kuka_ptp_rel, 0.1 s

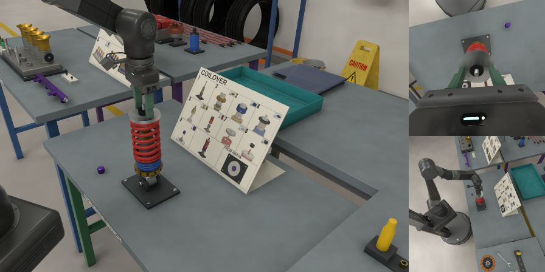R joints 16 30 92 0 58 19, 474 -185 286, 0 0 -100, 57 82 0, 56. Torso joints 482. Base. Camera -267 -629 724, 80 29 -52, 35 -94 2

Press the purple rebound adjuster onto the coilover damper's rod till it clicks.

PTP_REL {A1 -0.01, A2 -0.35, A3 -0.20, A4 -0.01, A5 0.56, A6 -5.50}
